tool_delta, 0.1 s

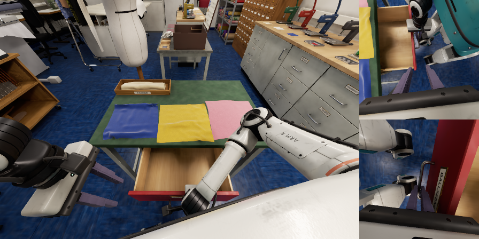R 45 653 52, 1 100 4, 0 -4 100, 10. L -185 390 70, 27 96 -4, 5 -5 -100, 46. Base. Head -14 49. Camera 1289, 0 75 66, 100 0 0

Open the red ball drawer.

R502497502501501502490 L500500500 B500500500 E500500
